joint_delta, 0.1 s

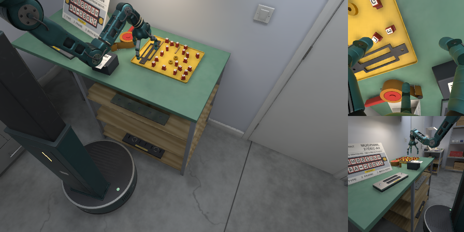R joints 21 25 96 -24 -89 -148, 505 -214 1030, 0 0 -100, -50 87 0, 125, tips 0 -71 152, 61 35 153, -61 35 153. Torso joints 811. Base. Camera -414 -627 1836, 55 12 -82, 28 -96 5

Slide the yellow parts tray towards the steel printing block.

R499500500499500500501t500500500i500500500m500500500 B497500454
